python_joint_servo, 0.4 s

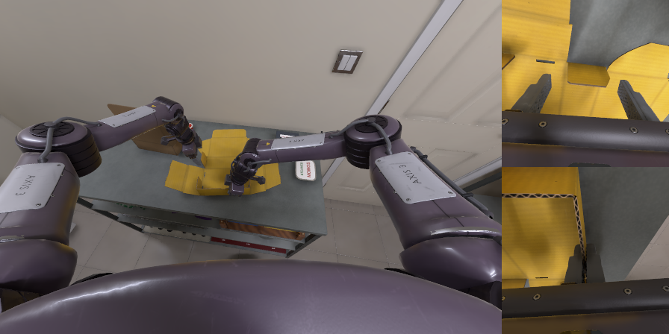R joints 81 9 -115 81 -43 -2 70, 462 84 52, 5 34 -94, -100 -1 -6, 3. L joints 82 29 -106 53 -60 9 34, 636 239 87, 12 -12 -99, 99 12 11, 86. Torso joints 858. Base. Head -1 55. Camera 129 0 708, 57 -1 -82, -1 -100 0
right.servo_j([1.406, 0.162, -2.003, 1.421, -0.742, -0.039, 1.225])
right.gripper.move(0.003)
left.servo_j([1.428, 0.506, -1.846, 0.928, -1.050, 0.154, 0.590])
left.gripper.move(0.086)
torso.move(0.858)
base.move(0.000, 0.000, 0.000)
head.move(-0.015, 0.958)

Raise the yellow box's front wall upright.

right.servo_j([1.400, 0.158, -2.007, 1.411, -0.737, -0.036, 1.219])
right.gripper.move(0.000)
left.servo_j([1.380, 0.435, -1.877, 0.810, -0.989, 0.197, 0.489])
head.move(-0.013, 0.959)
